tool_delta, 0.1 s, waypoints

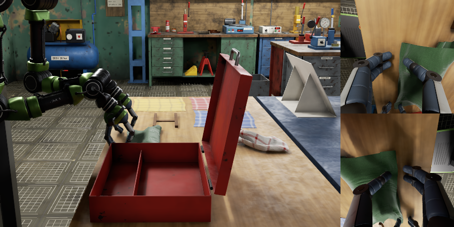R -189 524 1447, 14 99 0, -99 14 2, 24, tips 0 -21 145, 12 20 147, -12 20 147. L -194 523 1650, 14 99 -1, 99 -14 -2, 24, tips 0 21 145, 12 -20 146, -12 -20 146. Base. Camera 545, 0 27 96, 100 0 0

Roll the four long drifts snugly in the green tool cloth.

R500501500501500500499t500500500i500500500m500500500 L500499499499500500499t500500500i500500500m500500500 B500500500
